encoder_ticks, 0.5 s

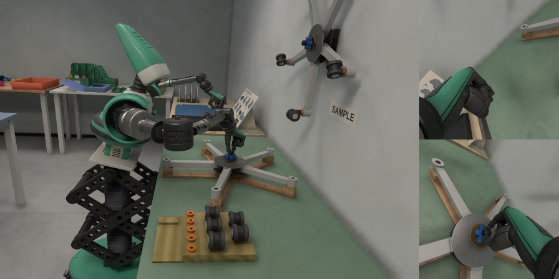R joints 109 54 -93 116 84 -54 17, 507 -76 129, 0 0 -100, 67 75 0, 6, tips 15 32 124, 16 62 125, 7 44 68, -10 40 60, -21 39 54. L joints 88 95 -59 116 89 -69 17, 482 398 206, 0 0 -100, -99 10 0, 0, tips 21 -44 80, 18 -48 125, 6 -44 74, -10 -40 66, -22 -39 60. Torso joints 171. Base. Camera 280 -1312 590, 9 95 -31, 100 -8 6
3286,2664,992,3369,3004,1431,2241,6,15,32,124,16,62,125,7,44,68,-10,40,60,-21,39,54,3053,3134,1376,3364,3057,1267,2237,0,21,-44,80,18,-48,125,6,-44,74,-10,-40,66,-22,-39,60,171,0,0,2048

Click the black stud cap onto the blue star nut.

3291,2664,997,3371,3010,1423,2242,0,17,49,118,18,45,119,7,44,63,-10,41,57,-21,40,52,3053,3137,1375,3366,3058,1268,2237,0,21,-45,80,18,-48,125,7,-44,74,-10,-40,67,-22,-38,60,171,0,0,2048
